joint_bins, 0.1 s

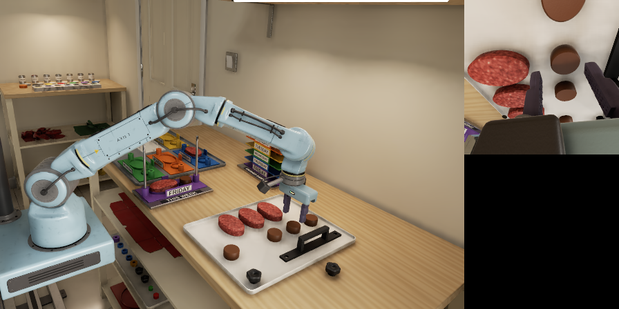R joints 30 52 -16 58 -11 85 -71, 585 -398 56, 0 1 -100, 3 -100 -1, 50. Torso joints 468. Base. Camera -85 -985 546, 57 74 -36, 80 -60 6

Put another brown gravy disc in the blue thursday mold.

128 129 128 127 128 129 128 177 128 128 128 128
